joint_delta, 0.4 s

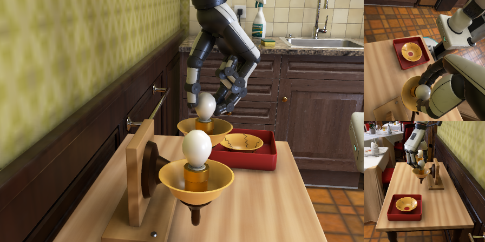R joints -44 35 63 -44 122 136, 522 406 200, 25 24 -94, -65 -68 -34, 36, tips 18 37 176, 34 93 177, 9 95 178, -15 61 79, -31 60 72. Torso joints 456. Camera 332 1119 413, 30 -90 -33, -95 -32 1

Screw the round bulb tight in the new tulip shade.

R507509484528508597485t507522495i498492498m499487495r500500499l501500500
